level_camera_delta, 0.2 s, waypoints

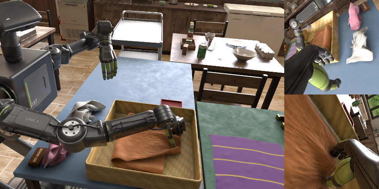R 167 643 712, 34 94 -4, 20 -3 98, 65, tips 13 6 124, 21 86 125, 4 86 126, -13 83 122, -27 84 110. L -157 498 993, 0 100 1, -26 -1 97, 52, tips 15 -14 124, 21 -80 125, 4 -80 125, -12 -81 122, -28 -83 109. Base. Camera 667, 3 52 85, 100 -5 0

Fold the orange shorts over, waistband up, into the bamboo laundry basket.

R500504500500500500474t503521499i500489500m500494499r500497500l500498500 L500500500500500500499t500500500i500500500m500500500r500500500l500500500
